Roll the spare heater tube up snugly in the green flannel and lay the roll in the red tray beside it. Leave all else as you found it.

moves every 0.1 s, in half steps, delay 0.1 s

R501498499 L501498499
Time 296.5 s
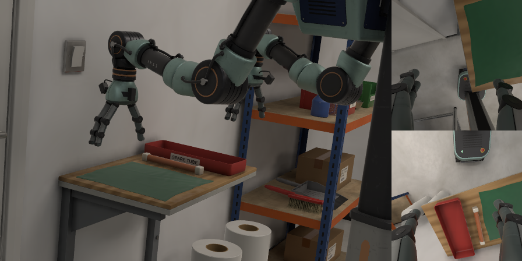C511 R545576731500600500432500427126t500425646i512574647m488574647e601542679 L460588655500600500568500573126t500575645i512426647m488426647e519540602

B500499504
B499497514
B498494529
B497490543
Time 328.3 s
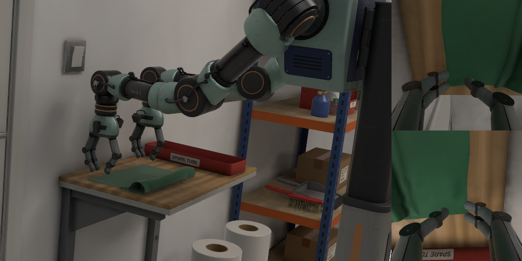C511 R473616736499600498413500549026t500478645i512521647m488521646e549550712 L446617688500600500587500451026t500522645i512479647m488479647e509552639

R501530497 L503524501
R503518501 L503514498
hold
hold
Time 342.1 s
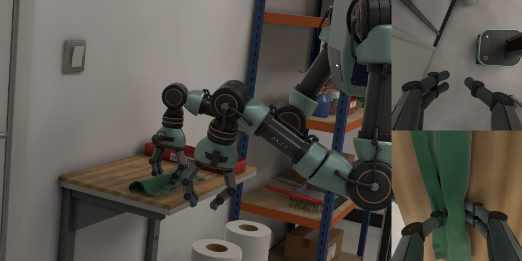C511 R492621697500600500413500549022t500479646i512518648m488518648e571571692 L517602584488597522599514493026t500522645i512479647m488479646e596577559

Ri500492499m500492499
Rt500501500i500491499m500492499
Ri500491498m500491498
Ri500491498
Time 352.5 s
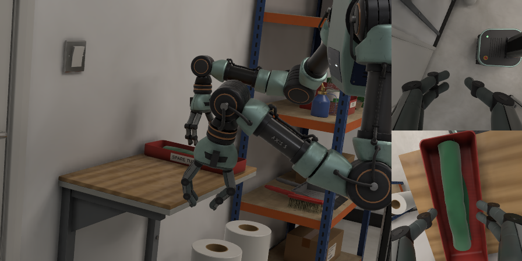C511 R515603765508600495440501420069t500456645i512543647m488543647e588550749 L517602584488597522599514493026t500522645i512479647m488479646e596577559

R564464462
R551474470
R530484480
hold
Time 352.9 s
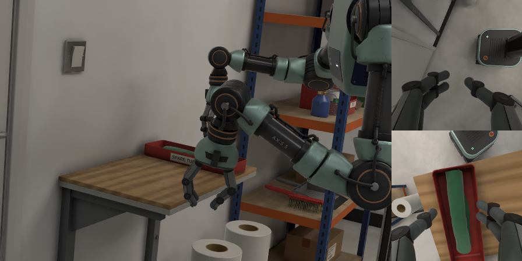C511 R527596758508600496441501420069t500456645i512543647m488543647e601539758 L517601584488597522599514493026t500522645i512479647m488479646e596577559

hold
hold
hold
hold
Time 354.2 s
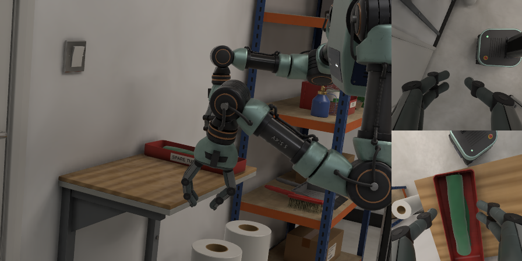C511 R528595757509599495440501420069t500456645i512543647m488543647e602536760 L517602584488597522599514493026t500522645i512479647m488479646e596577559

done
